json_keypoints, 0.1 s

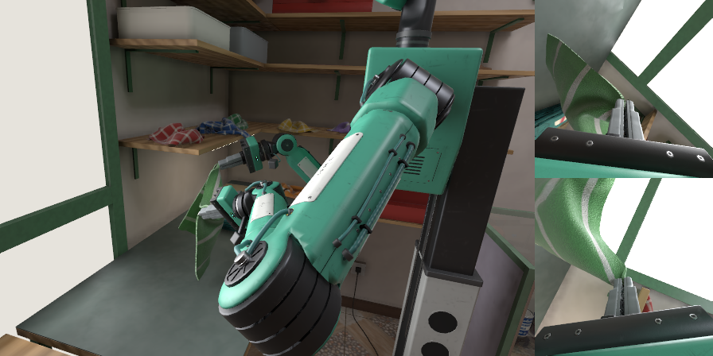R 542 2 1159, 82 48 -33, 3 53 84, 3. L 502 185 1070, 90 -20 -38, 43 43 79, 3. Base. Camera 141 830 1387, 28 -92 -28, -95 -30 5
{"right": {"points": [444.5, -55.0, 1197.9, 542.0, -3.7, 1148.9, 542.7, 8.4, 1168.1]}, "left": {"points": [393.6, 209.2, 1116.2, 506.9, 190.3, 1079.5, 497.1, 180.5, 1061.3]}, "base": [0.0, 0.0, 0.000]}

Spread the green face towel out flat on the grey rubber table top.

{"right": {"points": [447.7, -63.0, 1194.8, 542.4, -8.2, 1144.3, 544.8, 2.0, 1165.1]}, "left": {"points": [398.2, 209.9, 1125.6, 511.2, 193.0, 1087.1, 501.0, 183.9, 1068.2]}}
